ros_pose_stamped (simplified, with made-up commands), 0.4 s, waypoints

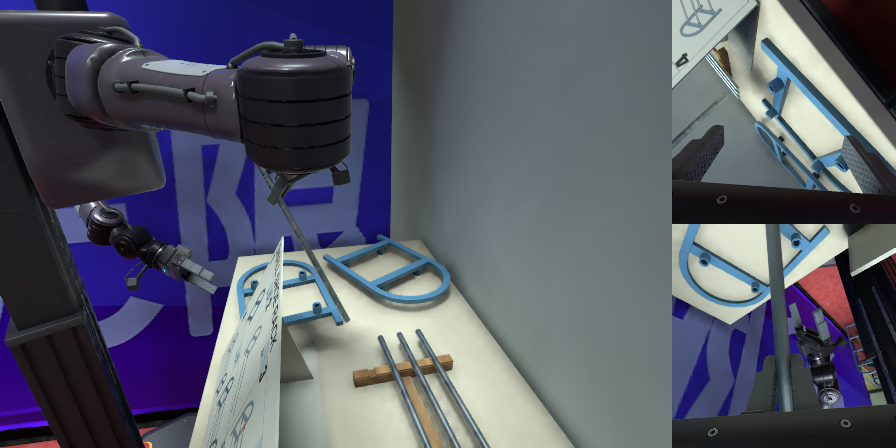R 320 -128 332, -28 56 -78, -88 -47 -2, 11. L 185 25 100, 62 -61 -49, 13 69 -71, 110. Base. Camera 47 -797 579, 48 78 -40, 84 -54 -5
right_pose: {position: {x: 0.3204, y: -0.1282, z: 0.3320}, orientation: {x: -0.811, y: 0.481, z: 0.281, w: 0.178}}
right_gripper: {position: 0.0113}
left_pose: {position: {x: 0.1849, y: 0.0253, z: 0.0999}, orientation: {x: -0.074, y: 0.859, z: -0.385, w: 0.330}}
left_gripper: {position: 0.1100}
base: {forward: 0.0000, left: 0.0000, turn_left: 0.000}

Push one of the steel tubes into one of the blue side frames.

right_pose: {position: {x: 0.2796, y: -0.0969, z: 0.3676}, orientation: {x: -0.800, y: 0.342, z: 0.455, w: 0.192}}
right_gripper: {position: 0.0000}
left_pose: {position: {x: 0.1848, y: 0.0253, z: 0.0999}, orientation: {x: -0.073, y: 0.859, z: -0.385, w: 0.330}}
base: {forward: 0.0001, left: -0.0001, turn_left: 0.000}
